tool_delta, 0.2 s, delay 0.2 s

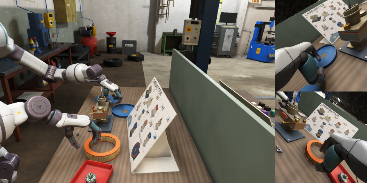R -205 509 666, 20 98 8, 91 -21 35, 53, tips 21 21 153, 30 94 155, 6 95 154. L -132 547 1120, 19 98 -10, -91 22 35, 15, tips 24 -33 133, 26 -82 135, 9 -55 93. Base. Camera 578, 1 38 93, 100 -3 0

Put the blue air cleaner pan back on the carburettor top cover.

R500500500500500500501t500500500i500500500m500500500 L500501505500500500498t500497500i500500500m499500500
